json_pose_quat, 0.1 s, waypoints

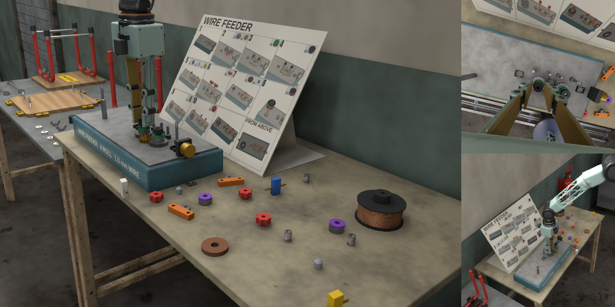R 820 393 948, 0 0 -100, 12 -99 0, 34. Base. Camera 309 -644 1308, 57 73 -38, 79 -61 1
{"arm": {"position": [0.820, 0.393, 0.948], "rotation": [0.000, -0.998, -0.058, 0.001], "gripper": 0.034}, "base": [0.000, 0.000, 0.000]}

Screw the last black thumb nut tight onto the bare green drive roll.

{"arm": {"rotation": [0.000, -0.996, -0.086, 0.001], "gripper": 0.000}}
